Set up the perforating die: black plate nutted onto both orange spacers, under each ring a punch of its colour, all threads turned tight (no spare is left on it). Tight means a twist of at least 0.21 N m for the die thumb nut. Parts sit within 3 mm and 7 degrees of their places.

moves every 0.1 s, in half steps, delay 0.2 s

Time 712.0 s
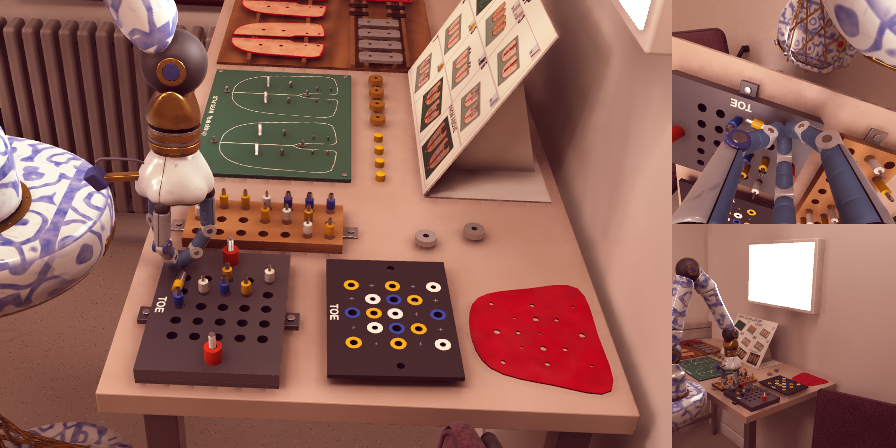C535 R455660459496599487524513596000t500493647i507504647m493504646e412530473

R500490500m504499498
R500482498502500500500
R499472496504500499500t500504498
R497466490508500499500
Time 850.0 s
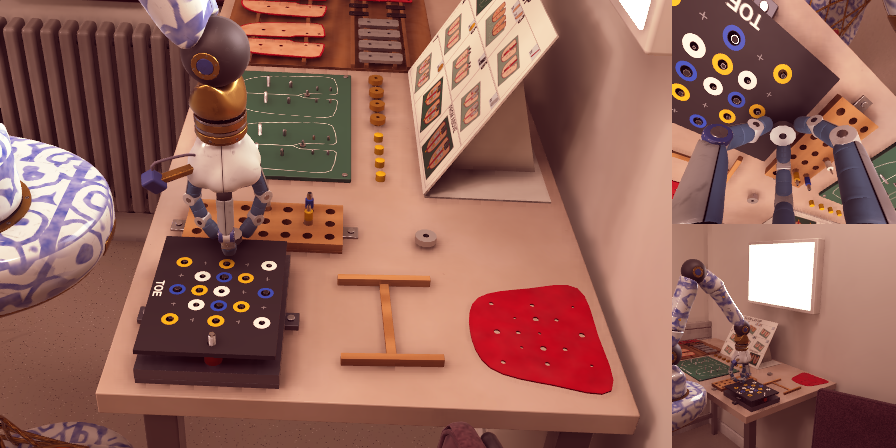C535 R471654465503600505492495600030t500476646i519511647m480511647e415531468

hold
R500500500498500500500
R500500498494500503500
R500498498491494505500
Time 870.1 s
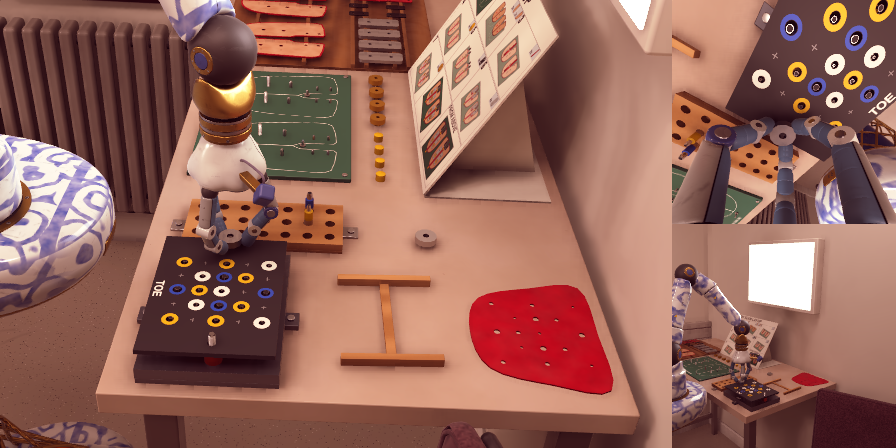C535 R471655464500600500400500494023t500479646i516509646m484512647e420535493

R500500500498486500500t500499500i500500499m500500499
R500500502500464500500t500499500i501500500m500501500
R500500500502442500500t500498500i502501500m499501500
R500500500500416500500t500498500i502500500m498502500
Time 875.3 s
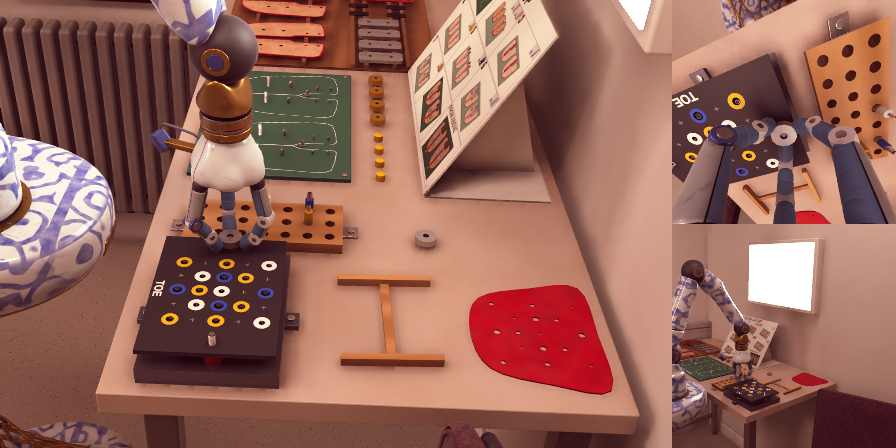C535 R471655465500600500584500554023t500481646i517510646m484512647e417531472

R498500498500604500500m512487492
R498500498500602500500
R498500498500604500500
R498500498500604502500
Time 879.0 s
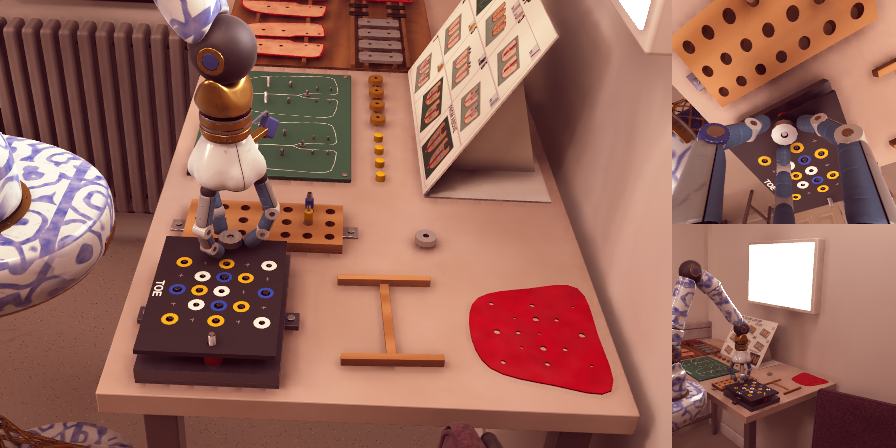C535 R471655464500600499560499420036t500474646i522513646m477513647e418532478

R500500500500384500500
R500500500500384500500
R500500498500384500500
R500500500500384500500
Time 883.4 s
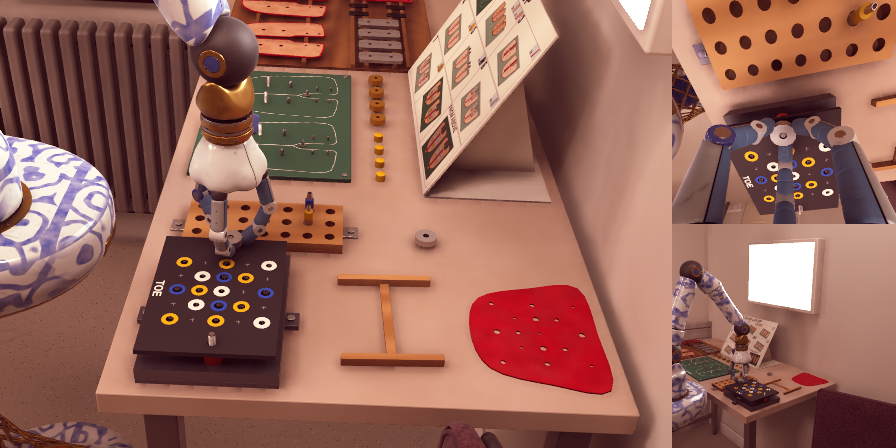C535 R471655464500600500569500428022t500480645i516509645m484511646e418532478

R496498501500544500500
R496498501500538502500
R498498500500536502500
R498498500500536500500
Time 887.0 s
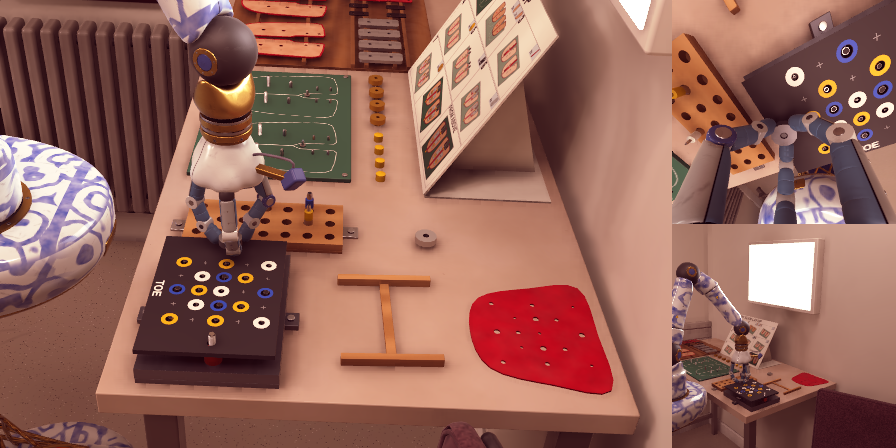C535 R471655465500600500415500448022t500481645i518504645m486512646e419534488

Ri468501483m519476483
hold
Ri467502483m519475483
Rt500515492i474499487m518482487
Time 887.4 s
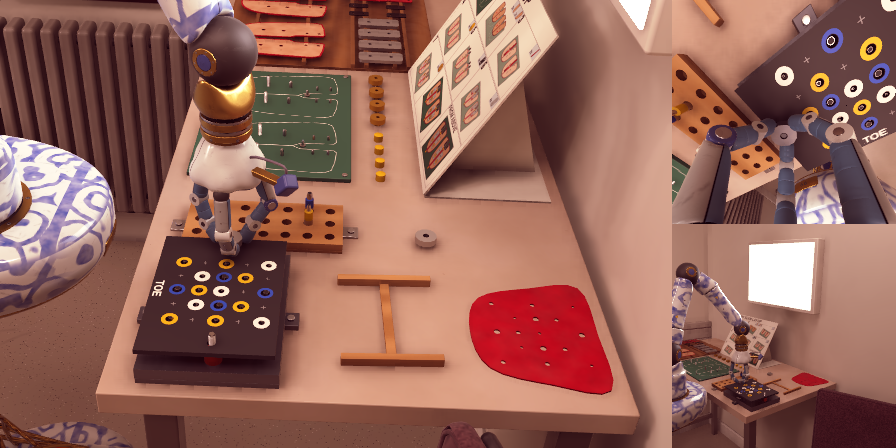C535 R471655464500600500408500460021t500481645i518503645m486512646e419534489

Rt500505498i492499497m506493497
Rt500499500i501500500m499500500
Rt500499500i501501500m499500500
Rt500499500i501502500m498501500
Rt500499500i501503500m498501500
R500500500t500495500i505506500m493502500
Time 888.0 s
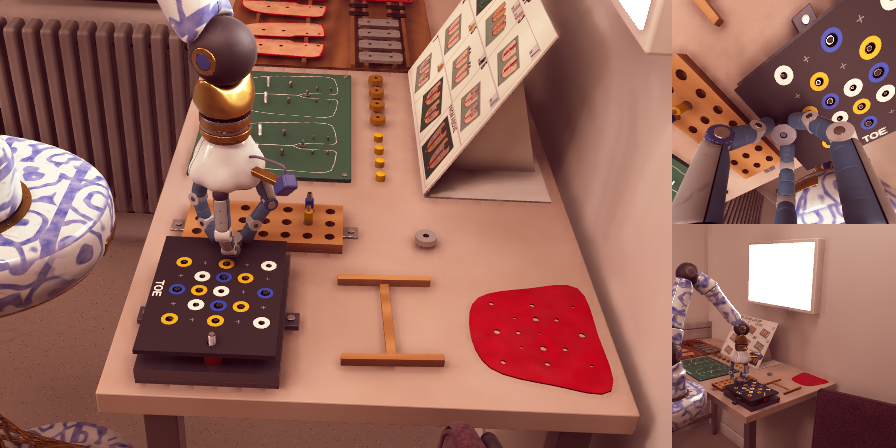C535 R471655464500600500408500460026t500479646i521503646m485514646e419534489

Rt500492500i506508500m492502500
Ri504508501m493501501
Rt500497501m496500501
R500496500i500504501
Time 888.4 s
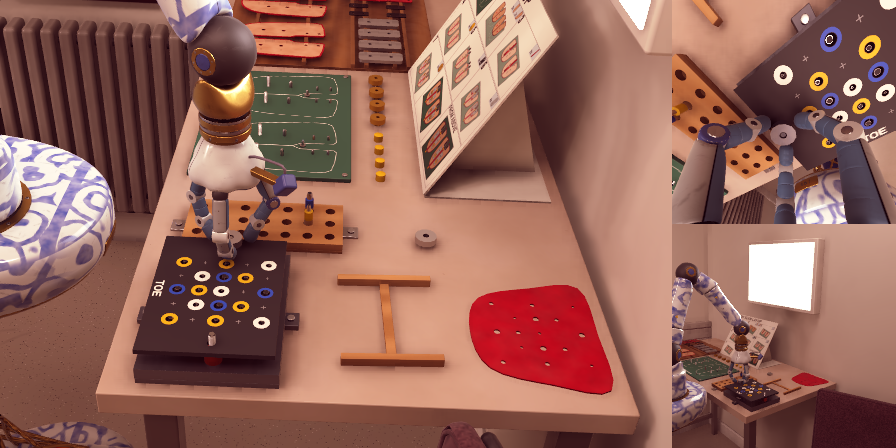C535 R471655464500600500408500460038t500473646i525509646m478515646e419534489

R500472500m499499500
R502448500500496500500e465484492
R511454505500472500500
R525476509500448502500m499500500
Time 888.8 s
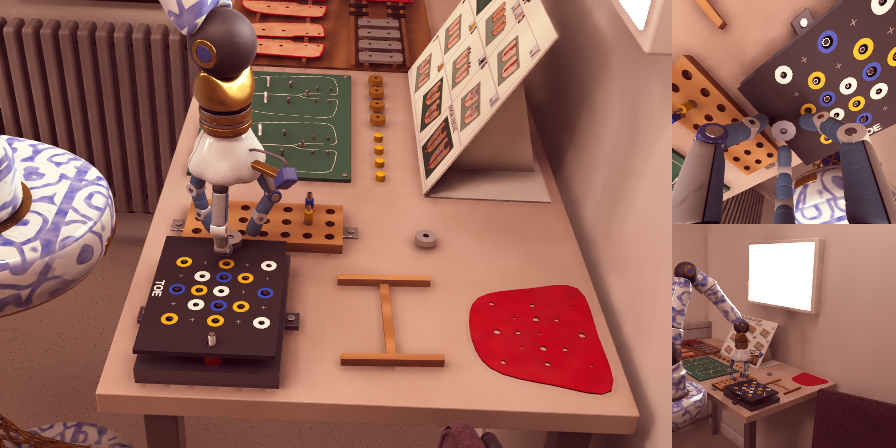C535 R471651464500600500408500460042t500471647i525514647m476515647e417533488

R536490512500436502500
R540494511500432500500
R538496513500432498500
R540498513500432500500
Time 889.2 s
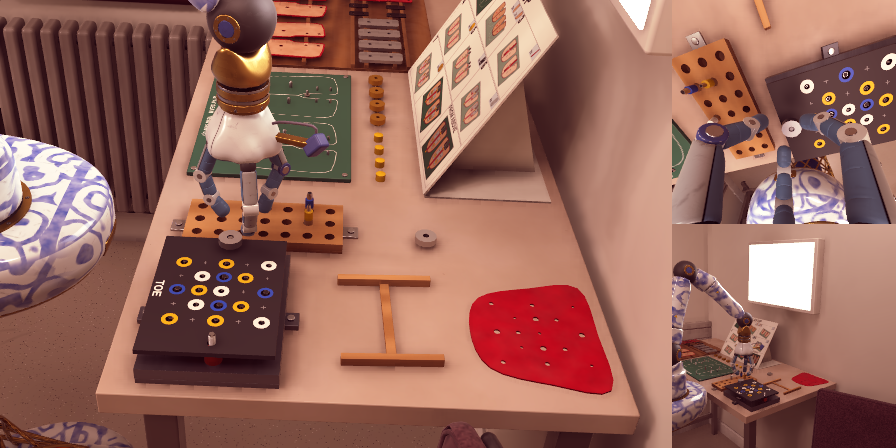C535 R477646466500600500430500429042t500471647i525514647m475514647e416532487

R540498513502432500500
R540498513502430500500
R540498511502430498500
R540500513500432498500
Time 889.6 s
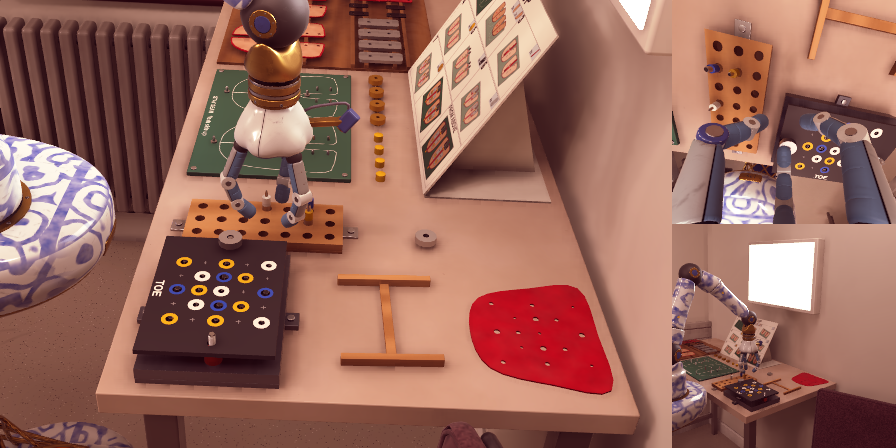C535 R485645469499600500474500403042t500471647i525514647m475515647e421535487

R540500513500432498500
R540500513500432500500
R540500511502430500500
R540502513502430500500
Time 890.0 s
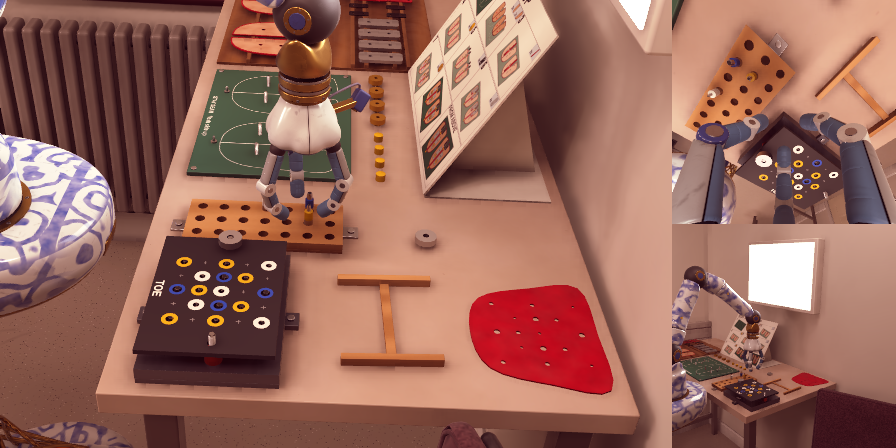C535 R494645472500600500525500403042t500471647i525514647m475515647e427537486

R538502513500432498500
R538502513500432498500
R540502513502432498500
R540504511502430500500
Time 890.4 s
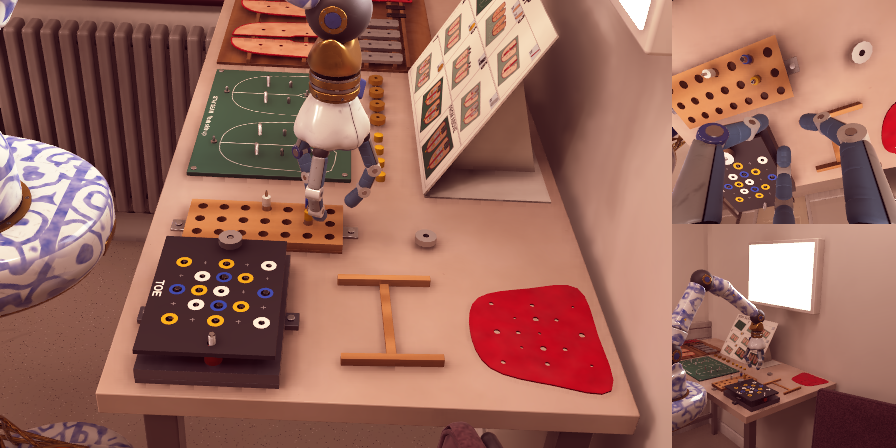C535 R502646475500600500570500428042t500471647i525514647m475514647e433541485

R540504513500432500500
R540504513500432498500
R540504513500432498500
R540504511500430500500
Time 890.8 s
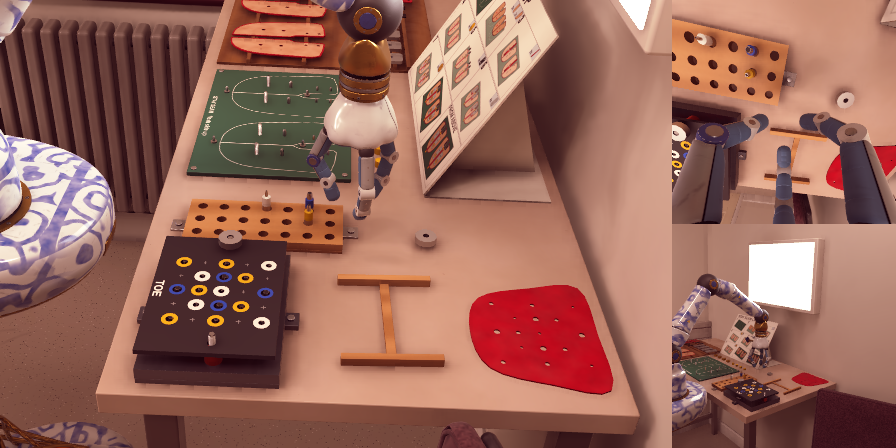C535 R511647477500600500596500472042t500471647i525514647m475514647e439545483

R540506513502430500500
R538506511502432498500
R538508511500432498500
R538510513500432498500
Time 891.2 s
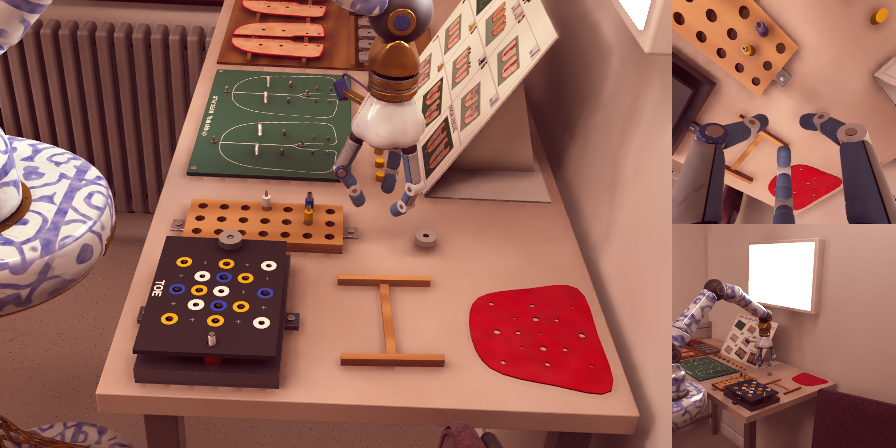C535 R520648480499600500597500524042t500471647i525514647m475514647e445550480

R538512513500432500500
R538512511500430500500
R536516510502432498500
R532520510502434498500
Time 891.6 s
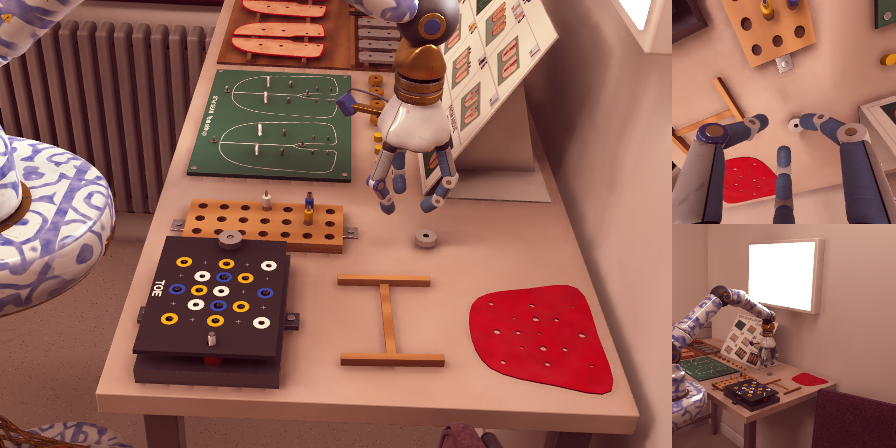C535 R528650483499600500573501568042t500471647i525514647m475514647e452557478

R523522507500436498500
R515524506500444498500
R506520503500466500500
R502514500500488500500
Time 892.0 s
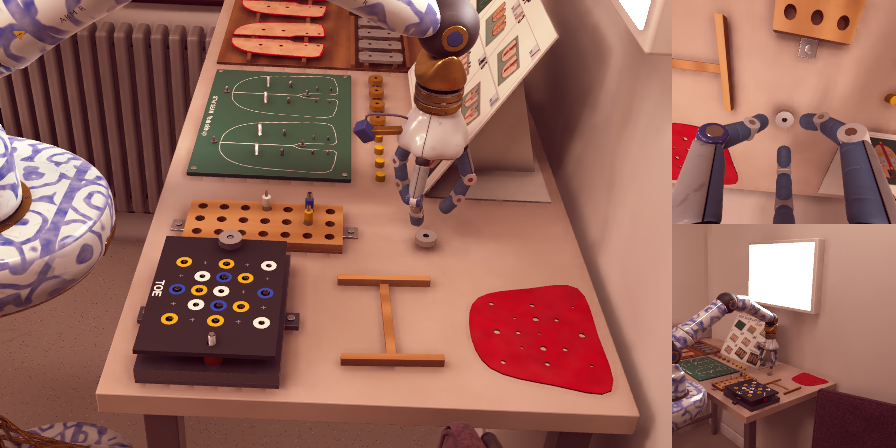C535 R534655485500600500533500595042t500471647i525514647m475515647e457564476

R500508500
R500506500
hold
hold
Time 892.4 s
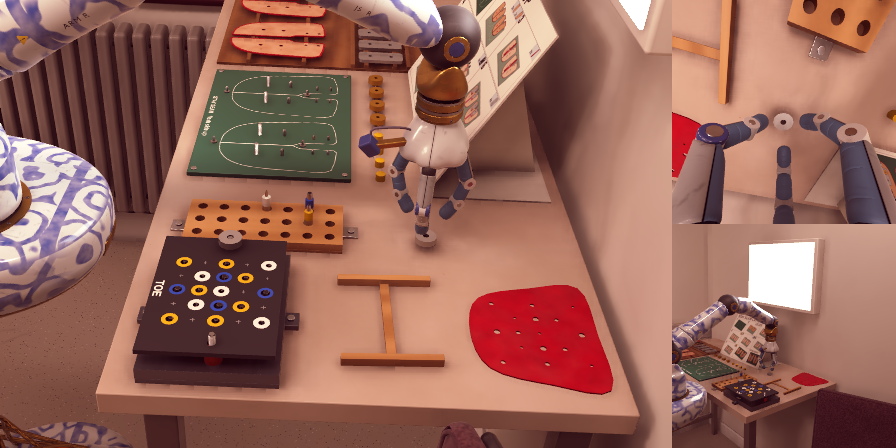C535 R534658485500600500523500597042t500471647i525514647m475514647e459566475

hold
R502518500
R506538499
R506540499
R502528500
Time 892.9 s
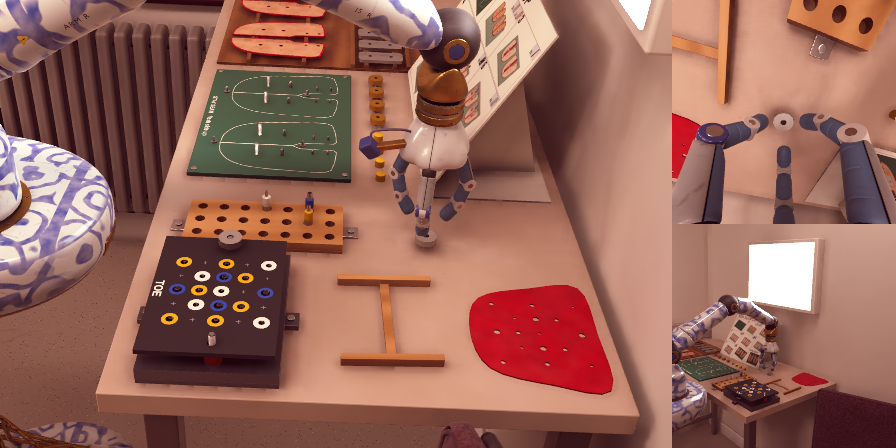C535 R535659485500600500523500597042t500471647i525514647m475514647e459567475

R500518500
R500512500e501504508
R500508500
hold
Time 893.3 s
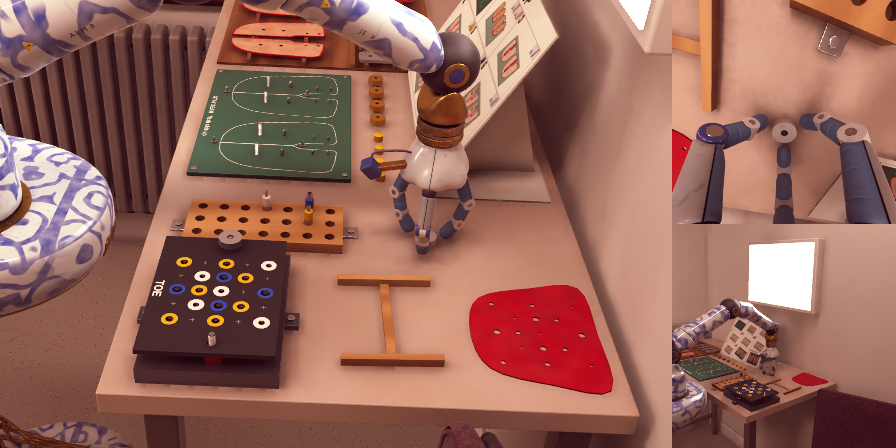C535 R536666485500600500523500597042t500471647i525514647m475514647e461571475

R500502500
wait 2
Rt500506500i495498500m504498500
hold
Rt500506500i495497500m504498500
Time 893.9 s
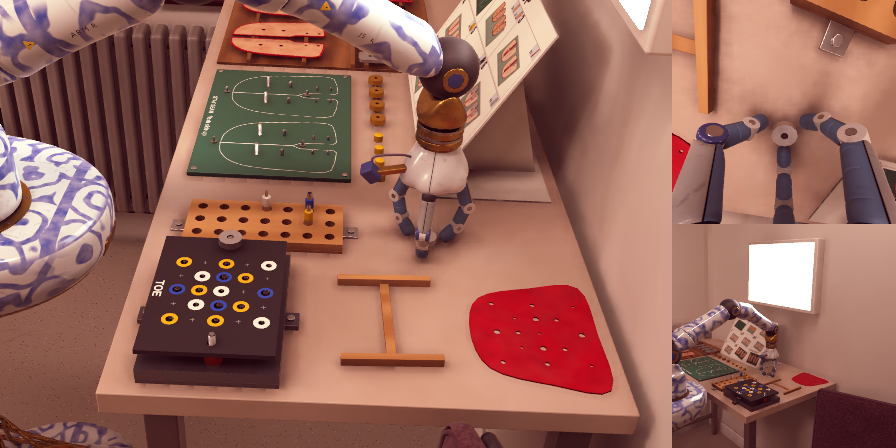C535 R536667485500600500523500597042t500471647i525514647m475514647e462572476

Rt500506500i495497500m504497500
Rt500506500i496497500m504497500
Rt500506500i495497500m504497500
Rt500501500i499499500m501500500
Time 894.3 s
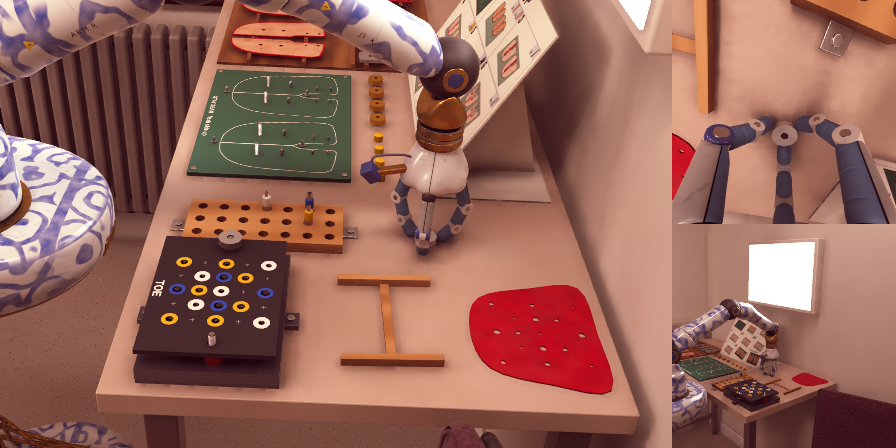C535 R536667485500600500523500597031t500478647i520512647m479512647e462572476

Rt500504498i495497498m505497498
Rt500507496i491495495m509495495
Rt500510495i488493494m512493494
Rt500509496
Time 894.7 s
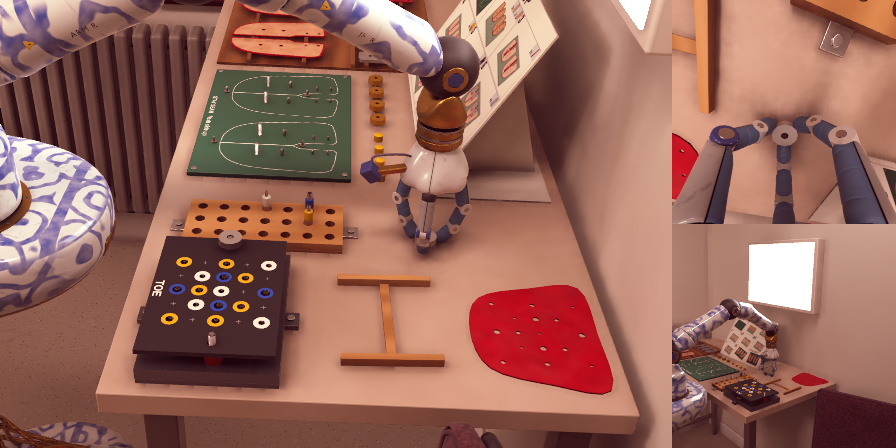C535 R536667485500600500523500597026t500480647i518511647m480511647e462572476

R500496500
R500480500
R500456500
R491436491500494500500
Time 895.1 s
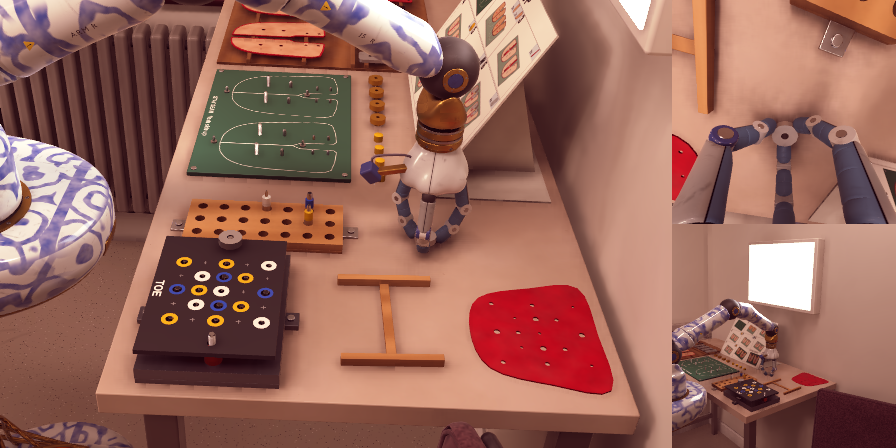C535 R536667485500600500523500597024t500482646i517510647m482510646e462572476

R477428479500482500500
R461432461500474500500
R444444443500472500500
R433458432500470500500
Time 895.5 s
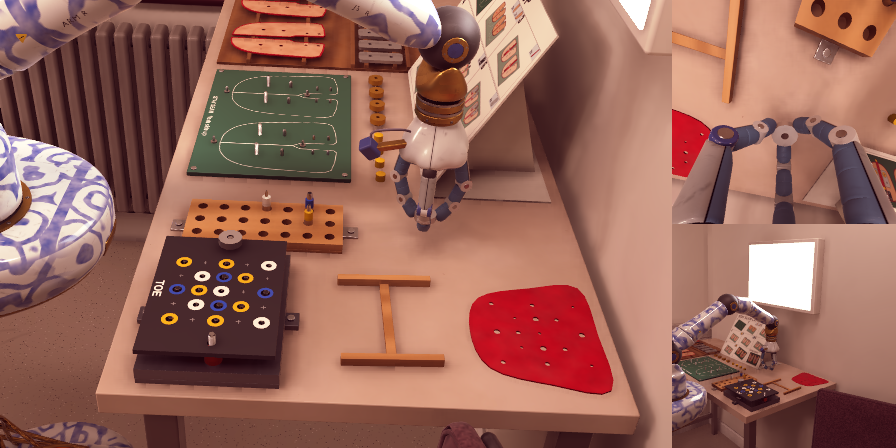C535 R534655483500600500517500599024t500482646i517510647m482510646e457564475

R426466429500470502500
R424474427500470502500
R426480425500470502500
R426484425500470502500
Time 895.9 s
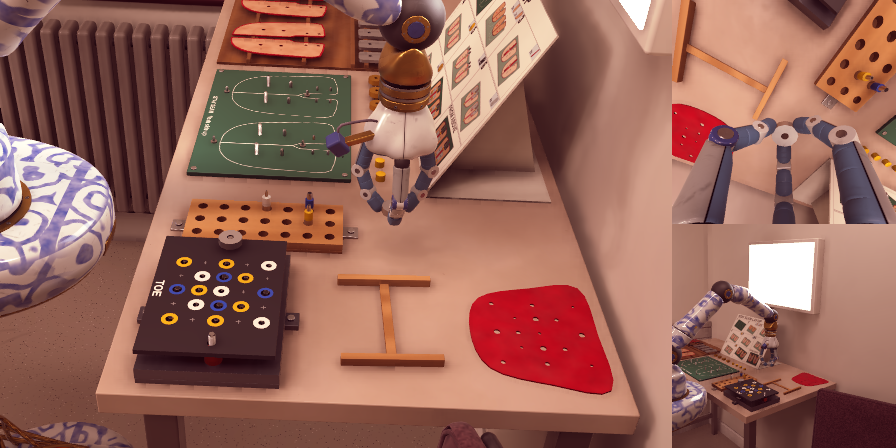C535 R520645469501600500496500600024t500482646i517510647m482510646e445550466

R424486425498470502500
R424488425498470500500
R424492425500470500500
R424494423500470502500
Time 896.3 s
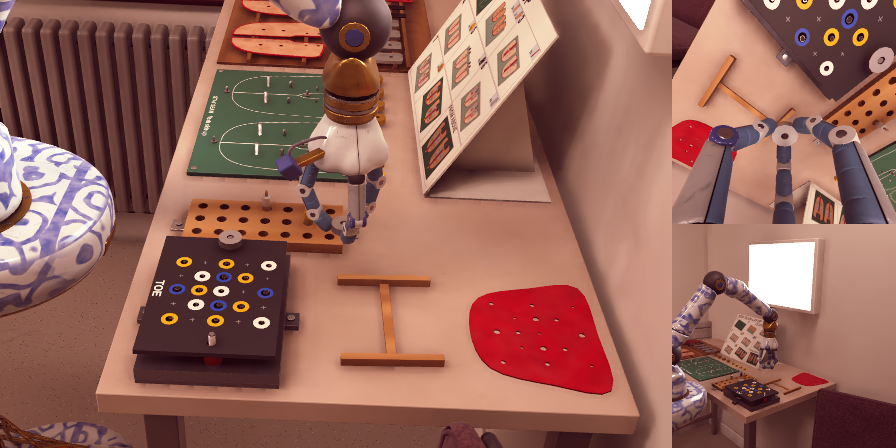C535 R504642453500600500473500596024t500482646i517510647m482510646e432540459

R426496425500470502500
R426498425498470502500
R424500425498472502500
R429504431500472500500
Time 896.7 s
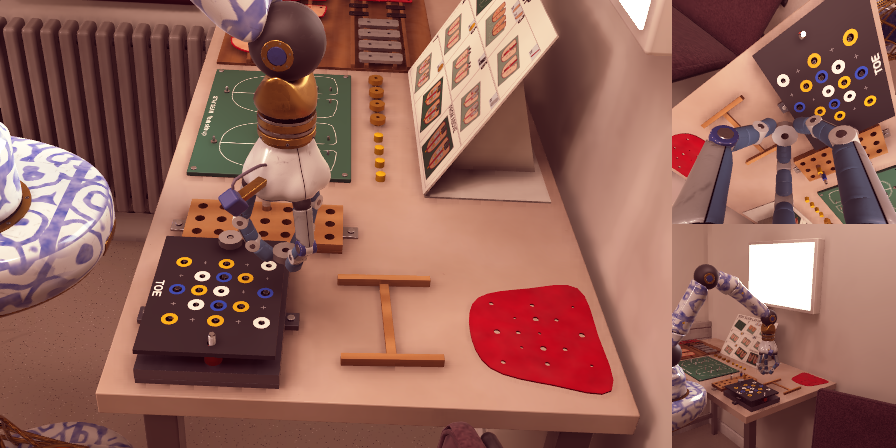C535 R487641437501600500452500588024t500482646i517510647m482510646e420535455

R440510441500472500500
R458512459498480502500
R481510480498490502500
R498508496
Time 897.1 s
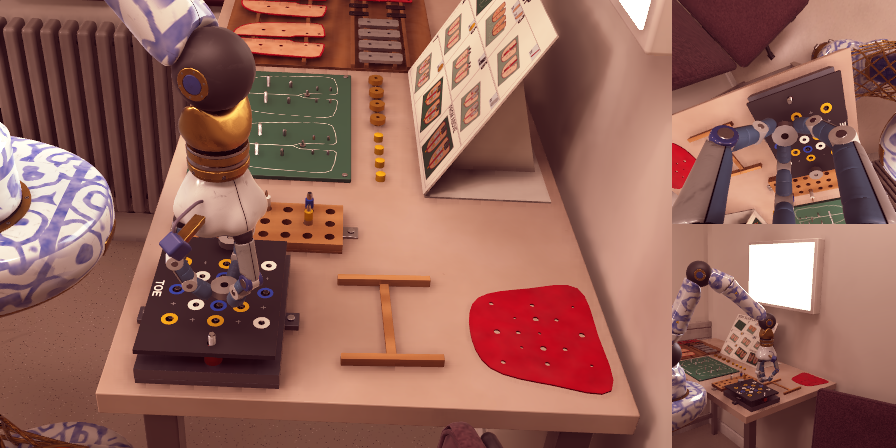C535 R472642423501600500435500576024t500482646i517510647m482510646e412532452

R502506500
hold
R500500500
hold
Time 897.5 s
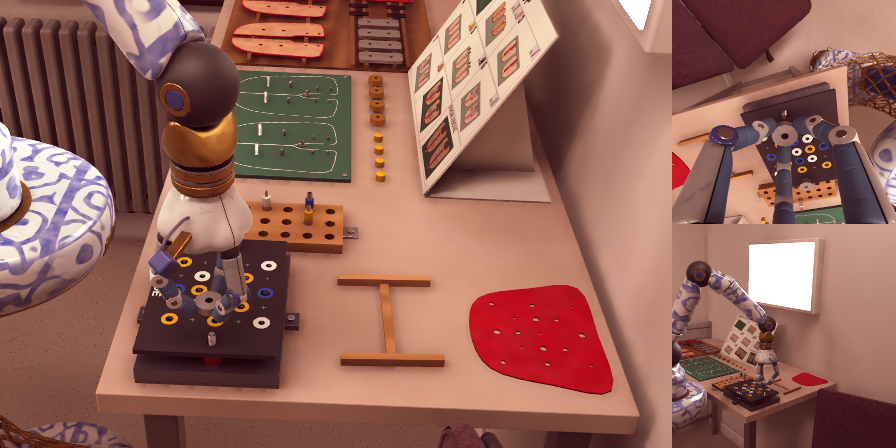C535 R470644420500600500432500573024t500482646i517510647m482510646e412533451

hold
R500502500
R500508500
R500510500
R500510500
R500510500
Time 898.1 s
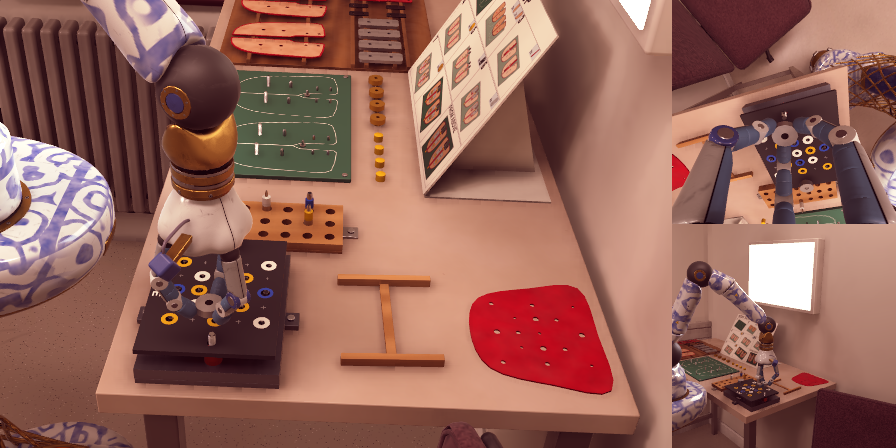C535 R470645420500600500432500573024t500482646i517510647m482510646e412533451

R500510500
R500512500
R500512500
R500510500
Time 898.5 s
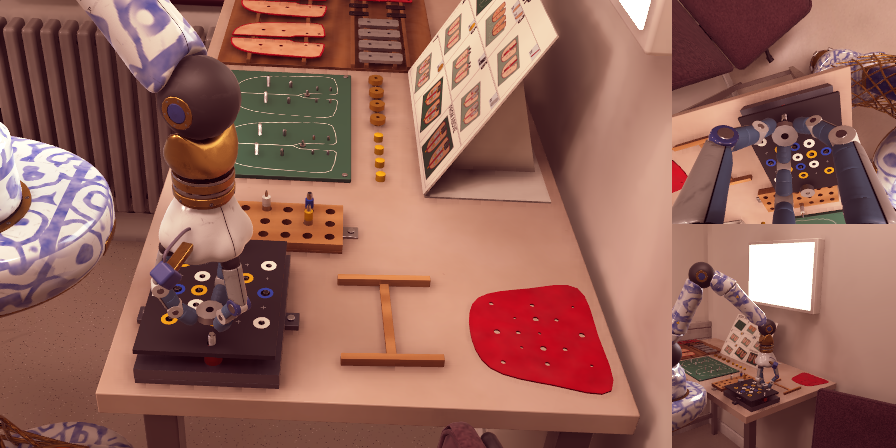C535 R470647420500600500432500573024t500482646i517510647m482510646e413533450

R500510500
R500510500
R500510500
R500510502
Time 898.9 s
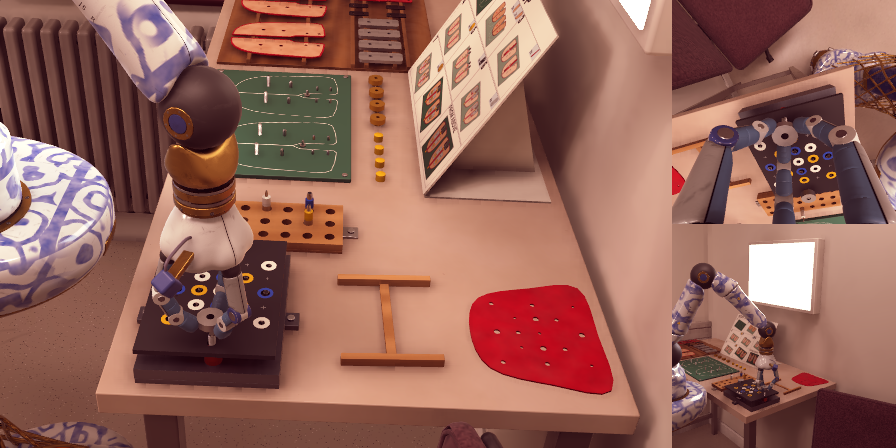C535 R470649420500600500432500573024t500482646i517510647m482510646e415534449

R500510502
R500510500
R500510500
R500508500
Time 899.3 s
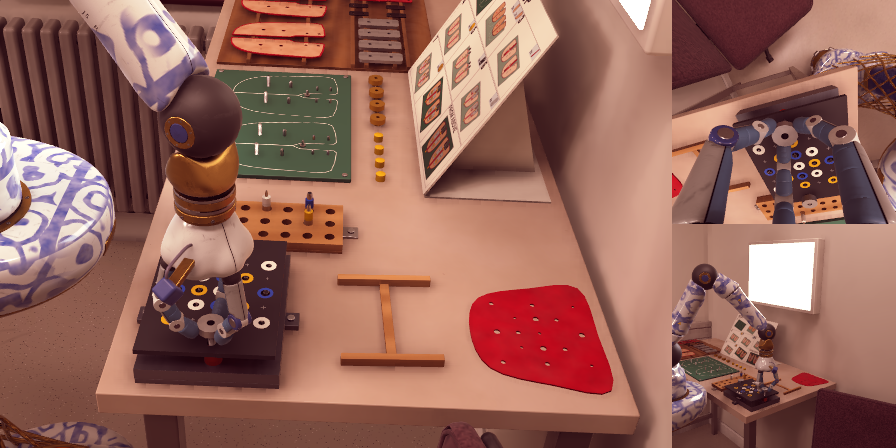C535 R470652420500600500432500573024t500482646i517510647m482510646e416535448

R500508500
R500508500
hold
R500498500t500508497i488494494m510495496
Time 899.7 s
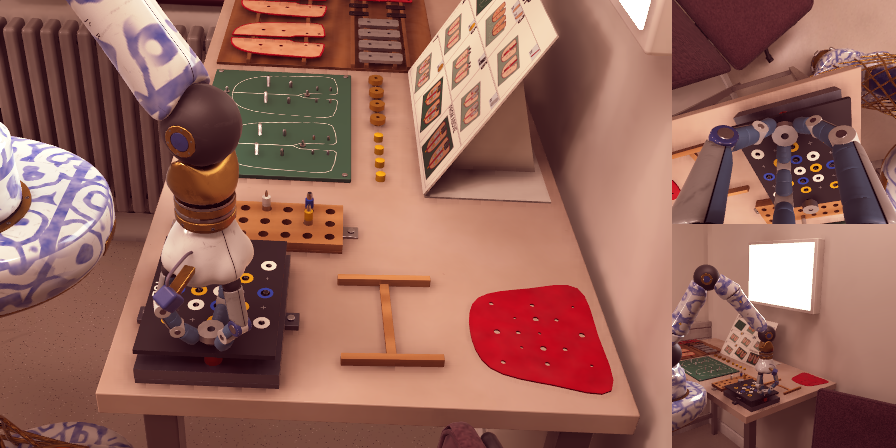C535 R470654420500600500432500573024t500482646i517510646m481510646e417536447

hold
R500500500
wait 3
R500500500502512500500t500509496i487493493m512494494
R498500500502528500500t500510496i486492493m513493494
R498500500500548500500
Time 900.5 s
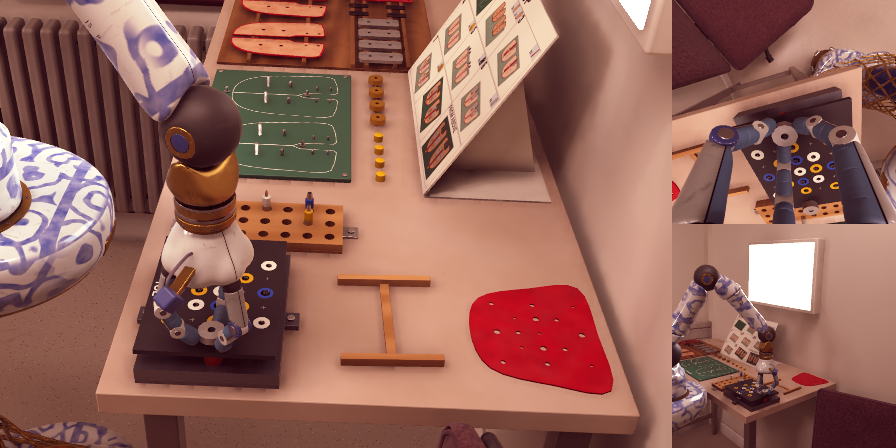C535 R470654420500600500432500573024t500482646i517510646m481511646e417536447

R498500500500568500500
R498500500500586500500t500510495
R498500500500598500500
R498500500500604500500
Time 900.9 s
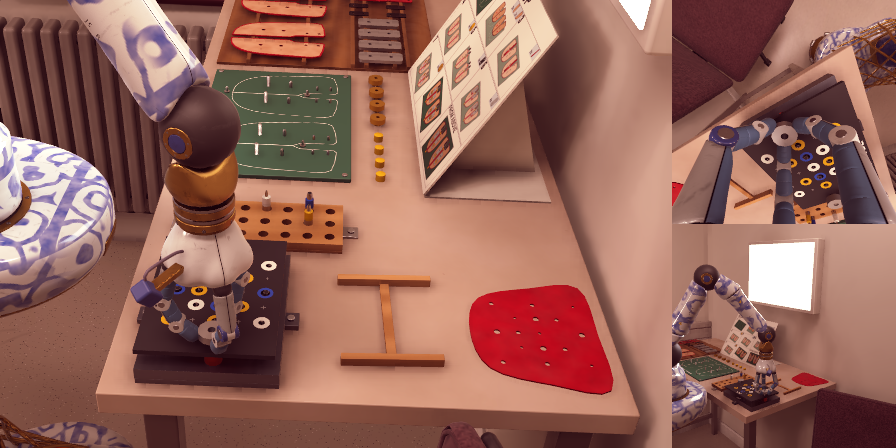C535 R470654420500600500460500592024t500481647i517510646m482510646e418535448

R498500500500606500500
R498500500500606502500
R500500500500604502500
R500500500500604500500
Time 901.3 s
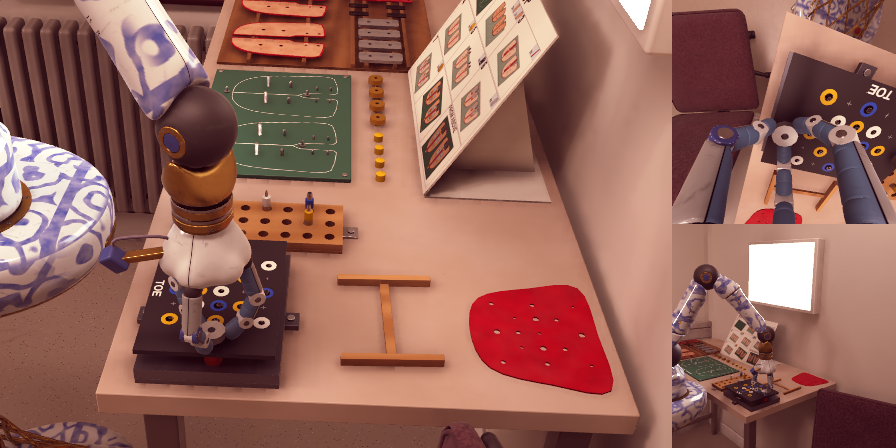C535 R470654420501600500534500594024t500482646i517510646m482511646e419535452

R500500500500606500500
R500500500500606500500
R500500500500606500500
R500500500500604500500
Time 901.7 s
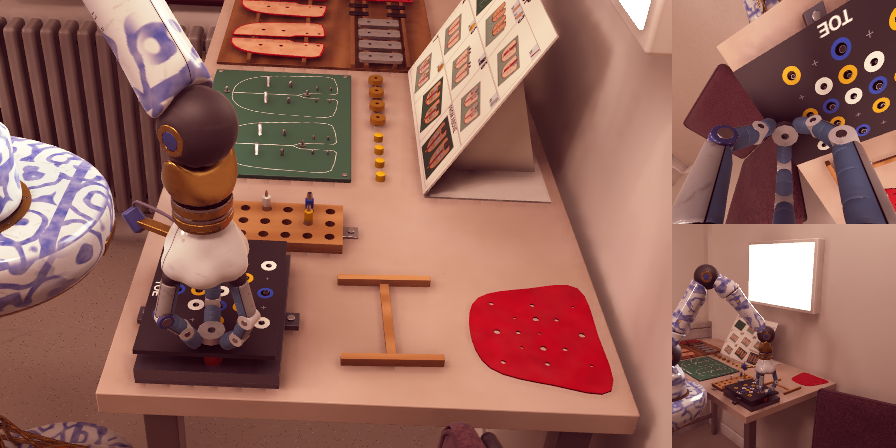C535 R470654420500600500590500543024t500482646i518510646m482511646e422535455

R500500500500604500500
R500500498500606500500t500510496i485494492m511492494
R500500498500606502500
R500500498500606502500
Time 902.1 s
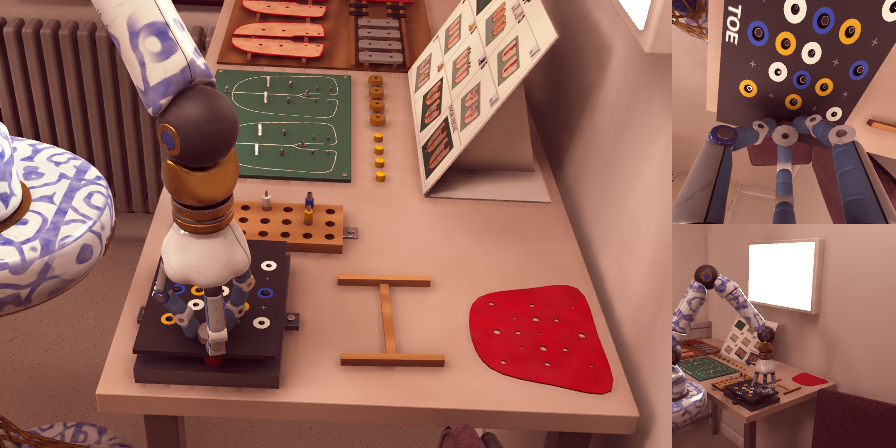C535 R470654420500600499595500467024t500482646i518509646m483511646e424536459

R500500498500604500500e519506526
R500500498500604500500
R500500498500606500500
R500500498500606500500
